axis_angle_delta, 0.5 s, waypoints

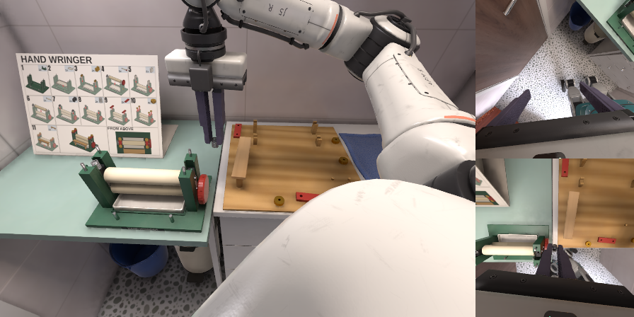R 414 -302 1063, -1 0 -100, -85 -53 1, 14. L 335 286 1176, 0 0 -100, 0 -100 0, 128. Base. Head -48 42. Camera 126 -62 1335, 50 -55 -67, -74 -67 0

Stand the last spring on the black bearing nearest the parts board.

right position: 1.7 6.5 -0.6; rotation: 0.04 -0.05 1.00 7.4; gripper: 0.6
left position: 0.0 0.0 0.0; rotation: -0.99 0.06 -0.14 0.1
base: 0.0 0.0 0.0
